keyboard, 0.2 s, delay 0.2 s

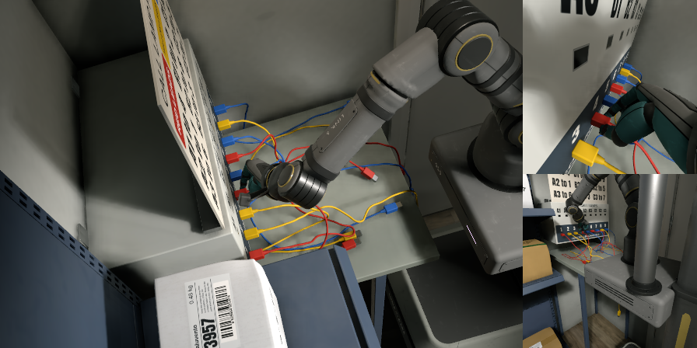R -183 892 521, -50 86 -9, -20 -1 98, 2, tips 9 30 102, 13 52 106, 6 38 53. Base. Camera 1883, -14 84 53, 99 17 0

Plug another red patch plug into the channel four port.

> d1 f1 w1 x2 thumb -7 -24 16 index -7 27 21
